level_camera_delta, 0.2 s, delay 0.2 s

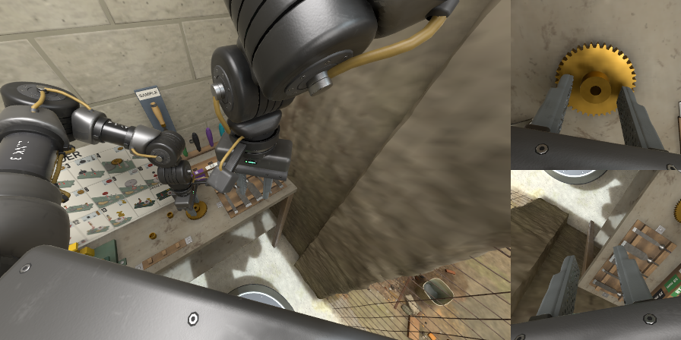R -1 286 194, 0 100 0, -98 0 21, 36. L -234 591 321, 0 100 0, 4 0 -100, 46. Base. Camera 622, 0 76 65, 100 0 0

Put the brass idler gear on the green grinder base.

R500500500500500500500 L500507500500500500499 B500500500
